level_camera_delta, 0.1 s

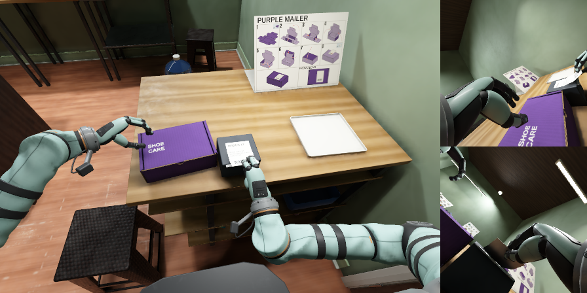R 79 462 302, -15 47 87, -7 -88 46, 0, tips 13 34 105, 18 45 106, 3 45 106. L -195 414 354, 62 75 24, -44 57 -69, 25, tips 12 -16 105, 18 -57 105, 4 -52 105. Base. Head -10 46. Camera 1386, 1 79 62, 100 -2 0

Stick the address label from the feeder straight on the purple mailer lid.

R501475499500500500500t501511495i499495497m500496498 L497498512505512508490t500494500i500505500m500505500 B500500500
